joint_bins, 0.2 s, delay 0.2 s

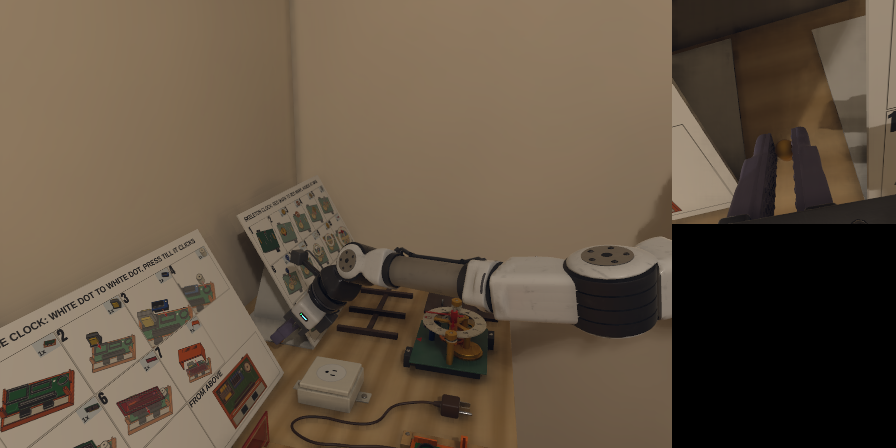R joints -42 78 92 58 -55 -43 142, 1032 159 856, 70 10 -71, 14 -99 -1, 13. Torso joints 664. Base. Camera 570 791 1305, 45 -84 -29, -88 -47 -2

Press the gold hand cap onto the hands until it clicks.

109 128 130 172 141 112 109 17 128 128 128 128
